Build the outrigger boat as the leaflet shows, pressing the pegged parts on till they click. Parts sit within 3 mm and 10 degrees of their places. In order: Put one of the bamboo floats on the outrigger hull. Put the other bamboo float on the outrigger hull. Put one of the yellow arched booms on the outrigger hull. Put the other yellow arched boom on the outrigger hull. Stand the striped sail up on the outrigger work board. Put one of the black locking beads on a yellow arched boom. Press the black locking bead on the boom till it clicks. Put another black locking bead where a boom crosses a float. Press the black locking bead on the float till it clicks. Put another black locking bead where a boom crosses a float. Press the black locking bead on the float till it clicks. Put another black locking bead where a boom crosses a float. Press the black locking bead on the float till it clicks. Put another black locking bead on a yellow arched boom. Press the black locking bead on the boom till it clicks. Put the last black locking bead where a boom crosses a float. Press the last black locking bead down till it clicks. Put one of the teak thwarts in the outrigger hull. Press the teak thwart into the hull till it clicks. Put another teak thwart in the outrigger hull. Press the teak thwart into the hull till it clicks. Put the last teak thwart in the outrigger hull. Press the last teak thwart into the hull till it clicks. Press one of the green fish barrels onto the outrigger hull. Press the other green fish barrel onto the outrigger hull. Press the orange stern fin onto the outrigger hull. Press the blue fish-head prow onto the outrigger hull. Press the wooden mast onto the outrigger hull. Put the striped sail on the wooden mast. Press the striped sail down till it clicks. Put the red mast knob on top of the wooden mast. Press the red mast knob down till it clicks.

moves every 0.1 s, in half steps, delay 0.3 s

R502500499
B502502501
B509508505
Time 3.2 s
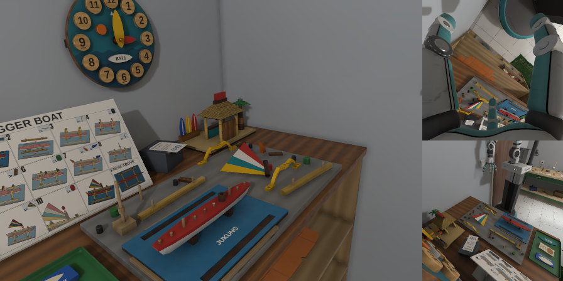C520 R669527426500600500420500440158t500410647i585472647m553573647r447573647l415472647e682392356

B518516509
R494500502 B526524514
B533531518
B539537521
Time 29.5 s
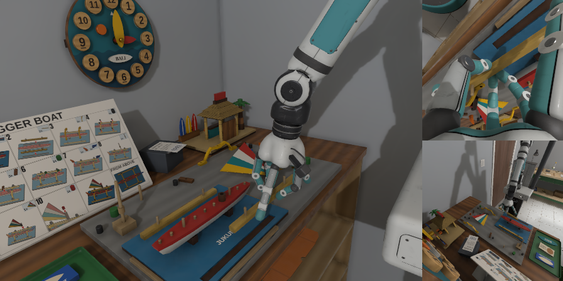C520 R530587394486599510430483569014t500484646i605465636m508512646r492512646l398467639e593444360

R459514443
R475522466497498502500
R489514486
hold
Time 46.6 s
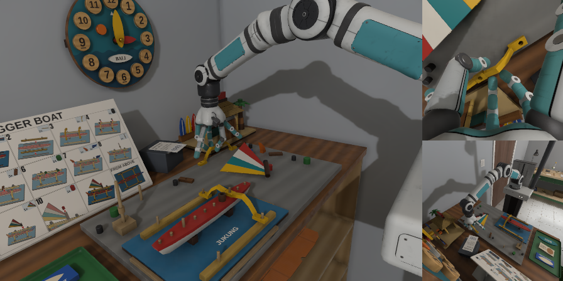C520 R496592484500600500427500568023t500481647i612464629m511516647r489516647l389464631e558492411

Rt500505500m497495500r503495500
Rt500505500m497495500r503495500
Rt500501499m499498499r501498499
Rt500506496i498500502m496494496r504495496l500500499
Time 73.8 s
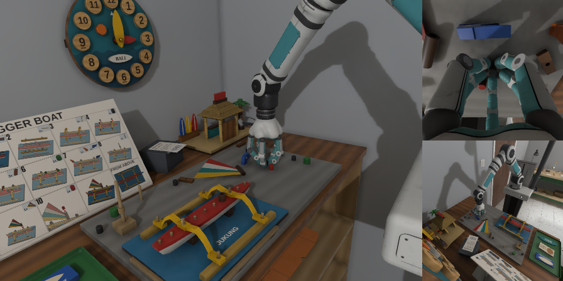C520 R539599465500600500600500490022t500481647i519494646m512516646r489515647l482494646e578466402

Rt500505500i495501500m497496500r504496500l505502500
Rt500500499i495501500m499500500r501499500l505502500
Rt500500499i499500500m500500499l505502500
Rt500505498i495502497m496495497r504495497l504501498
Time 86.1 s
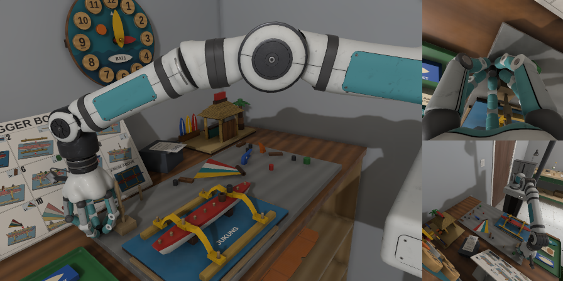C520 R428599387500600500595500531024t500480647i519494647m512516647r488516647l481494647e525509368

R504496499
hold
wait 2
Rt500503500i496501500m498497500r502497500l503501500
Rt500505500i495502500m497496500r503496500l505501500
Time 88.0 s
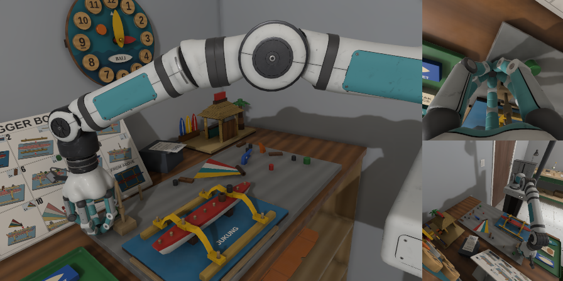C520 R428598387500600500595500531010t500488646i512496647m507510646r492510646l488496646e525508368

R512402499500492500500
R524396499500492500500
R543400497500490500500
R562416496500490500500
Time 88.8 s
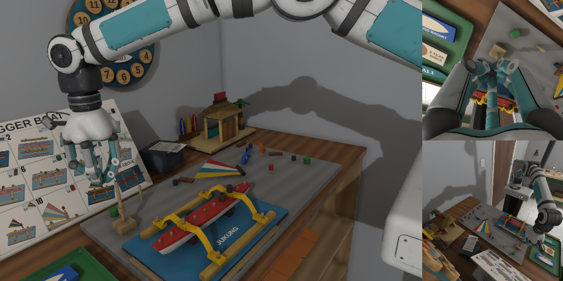C520 R439565386499600500591501541010t500488646i512496647m507510646r492510646l488496646e536484366

R578560494502492499500
R552574496500494497500i487504493r509491493
R526568498499496498500
R512546499500496500500
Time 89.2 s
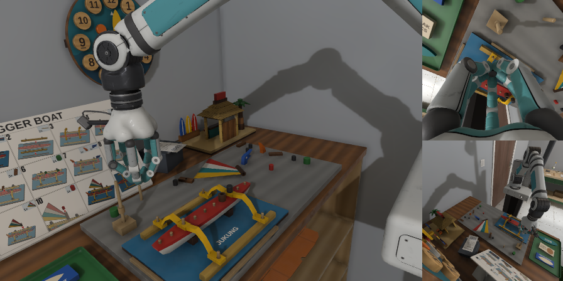C520 R459568384499600500588501547010t500488646i512496647m507510646r492510646l488496646e551466364

R504520499500498500500
hold
R503498500
hold
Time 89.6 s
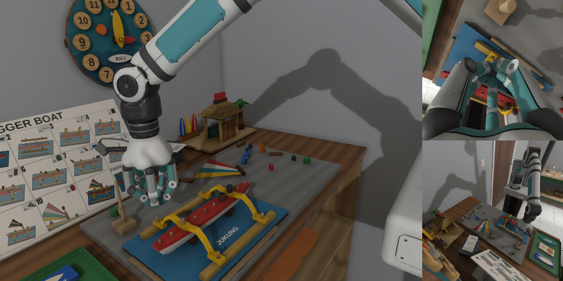C520 R464581384500600500586500550010t500488646i512496647m508510646r492511646l488496646e550466364

R503500500
R503508500
R503516500
R503520500
R501520502498500501500
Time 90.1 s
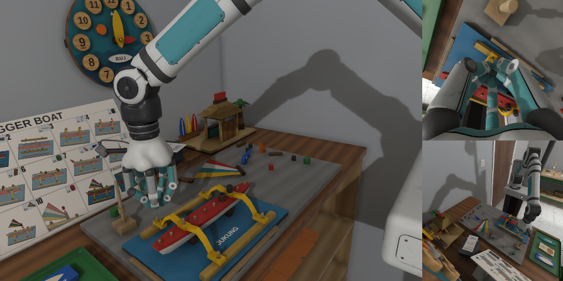C520 R464582384500600500586500550010t500488646i512496647m508510646r492511646l488496646e550466364

R503520500
R503520500
R503520500
R503516500
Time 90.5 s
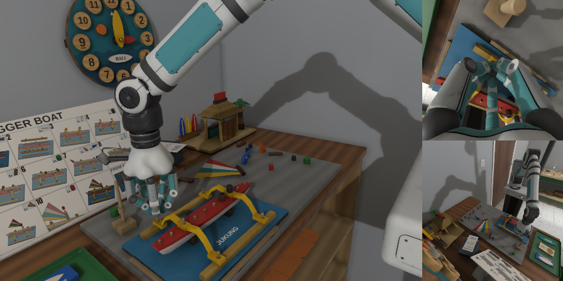C520 R464587384500600499587500550010t500488646i512496647m508510646r492511646l488496646e548468365

R503508500
hold
hold
Rt500507497i488504493m493491494r509492494l510503495
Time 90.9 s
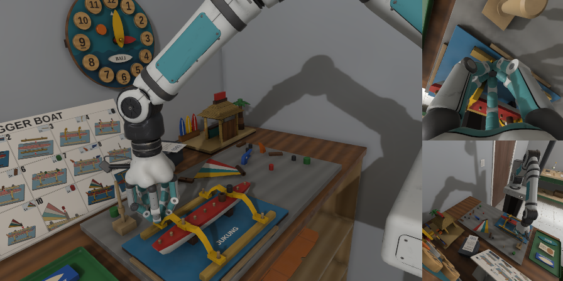C520 R464591384500600499586501550010t500488646i512496647m508510646r492511646l488496646e546470365

Rt500503498i494502497m497496497r504496497l505502497
Rt500500499i500500501m501500500r499500500l499500500
Rt500499500i501500500
Rm500501500r500501500
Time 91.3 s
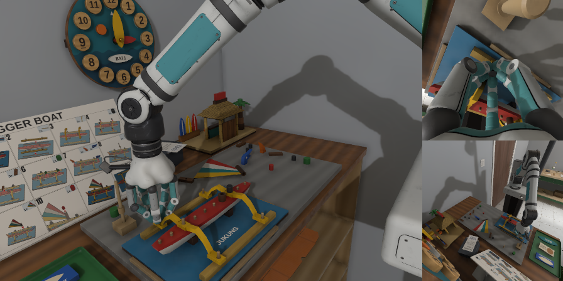C520 R464591384500600499586501550010t500487646i512496647m508510646r492511646l488496646e546470365

Rt500499500i501500499r500501500l499500500
Rt500498499i502500499m501502499r499502499l498499499
Rt500496499i503499499m502503499r498503499l497499499
Rt500497500m502502500l497499500
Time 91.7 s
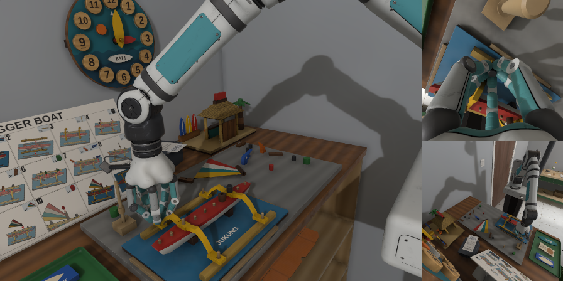C520 R464591384500600499586501550013t500486646i513495648m509512647r491512647l486495646e546470365

Ri504499500
Rm501501501r500501501
R503490500t500500501i501500500
R503480500
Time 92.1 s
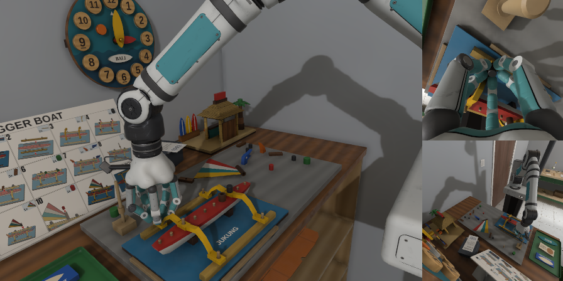C520 R464591384500600499586501550019t500482646i516495646m510514646r489514646l483494646e546470365

R504472499
R504472499
R502480499502500499500t500499500
hold
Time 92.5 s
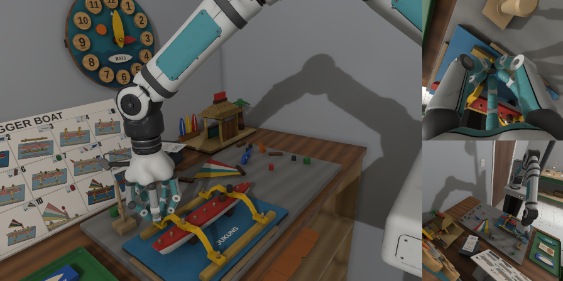C520 R464589384500600499586501550020t500482647i518494647m511515647r489515647l483494646e547469365

hold
hold
Rt500501500m499499500r501499500
Rt500504500i496501500m497496500r503496500l503501501
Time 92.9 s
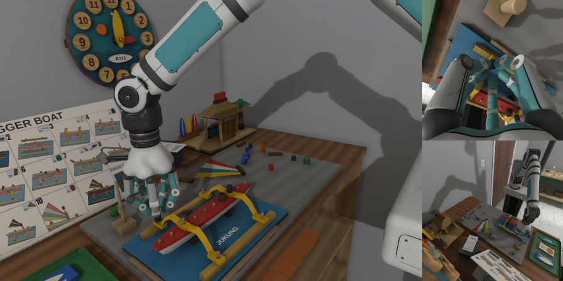C520 R464586384500600500587500550021t500481647i517494646m511515647r489515647l483494646e548468365

Rt500505500l504501501
Rt500505500i495502500m496495500r503495500l504502500
Rt500505500i495502500m496495500r503495500l506502500
Rt500505500i495502500m496495500r503495500l506502500
Rt500505500i495502500m496494501r504495500l506502500
Rt500506499i494502499m495493501r505493501l508503500
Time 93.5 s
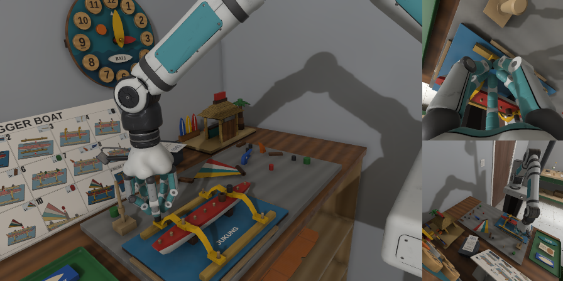C520 R464586384500600500587500550012t500486647i514495647m508511647r492511647l486495647e548468365

Rt500507499i492503501r505493500l509503500
R503504500t500504497i491503499m494493496r506493497l509503498
R503512500t500507496i491503494m492489494r508490495l511503494
R503518500t500508496i491503493r508489495l512504495
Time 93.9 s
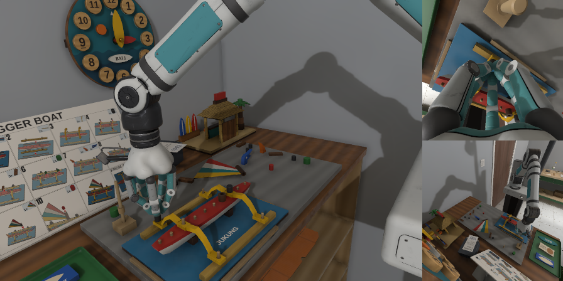C520 R464586384500600500587500550006t500489648i511496648m506508651r493509650l489496649e548468365

R503520500l511504495
R503526500m494491495
R503530500t500509495i489505493m492489493r509489493l513505493
R503532500t500510494i488505492m491489493r509488493l514506492
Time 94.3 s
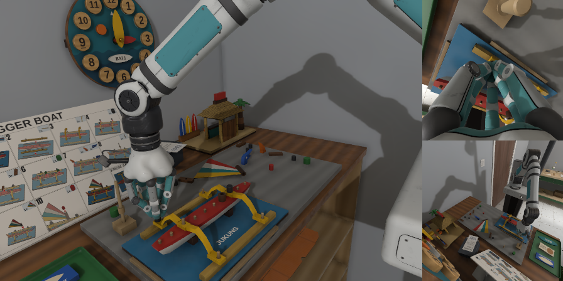C520 R464587384500600500586500550002t500490648i510496649m505506651r494507651l490496651e547469365

Ri487506492r510489493
hold
Rt500510495
hold
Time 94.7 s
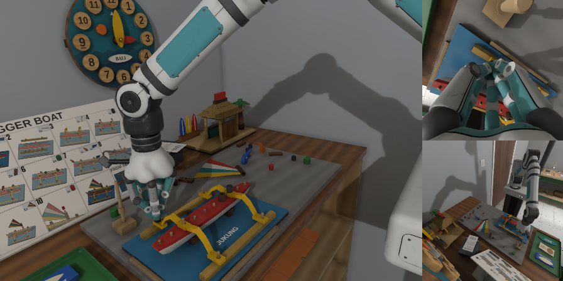C520 R464588384500600500587500550000t500490648i510495649m505504650r494505651l491495651e547469365

R502516499t500508496i490505494m493492495r508492495l511506494
R502494499t500501497i498503496m498500497r502500497l503503495
R502472503500498500500t500494498i505500498m504508497r496507497l494500496
R504452512t500493498i506500498m507513499r493511498l493499496
R507448540500492503500m505508497r496507496
R508458574498484501500
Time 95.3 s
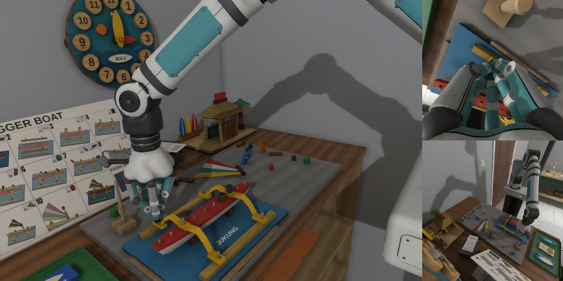C520 R464587384501600500587499550002t500489648i511495649m506505651r494506651l490495651e547469365

R508476597500478500500
R507492605500474500500
R506498608500472500500
R508498610500470500500
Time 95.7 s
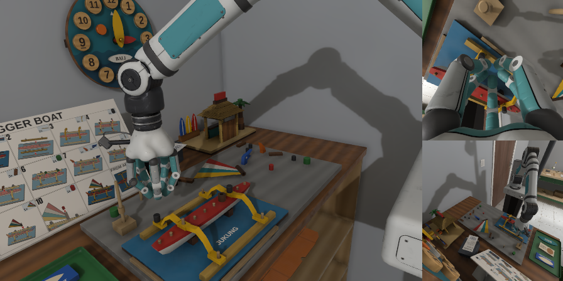C520 R465578393500600500583500556019t500482646i516495647m510514647r490514647l484494647e551466368

R506498608501470502500
R508500607503472500500
R508520594502474499500
R507548575500478500500
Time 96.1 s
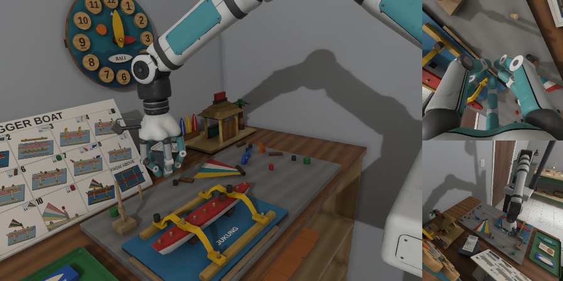C520 R466577416500600499569501572020t500482646i517495647m511514647r489514646l483494647e550471378

R502558546501484502500
R503550518501490502500
R504530502
hold
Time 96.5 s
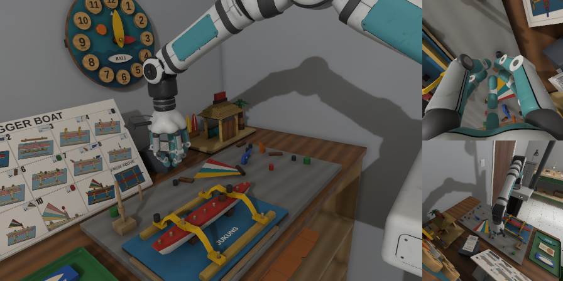C520 R467582437500600499554500584020t500482646i517495647m511514647r489514646l483494647e547480388

R503500500
hold
hold
R502512499
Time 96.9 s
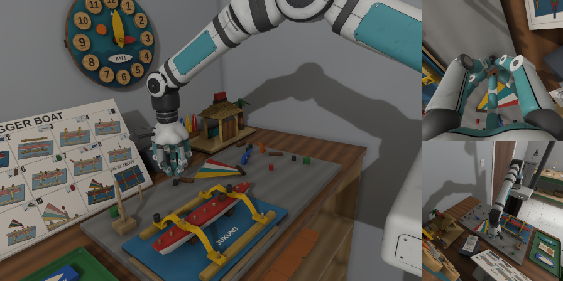C520 R467590439500600500550500587020t500482646i517495647m511514647r489514646l483494647e545484390

R503532498
R503540500
R503536500
R503524500
hold
